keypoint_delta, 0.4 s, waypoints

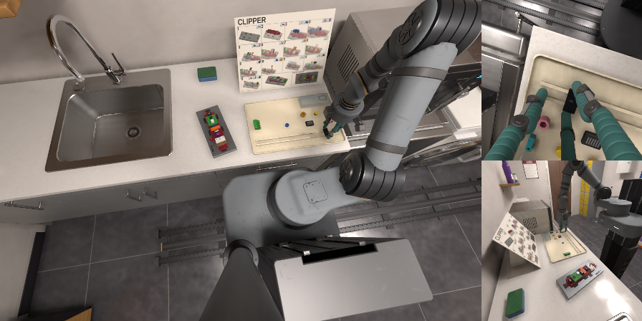R 400 741 431, 12 99 2, -36 6 -93, 45. Base. Camera 766, 0 93 36, 100 0 0

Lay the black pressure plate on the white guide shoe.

R490450500497501491503499509 B500499500
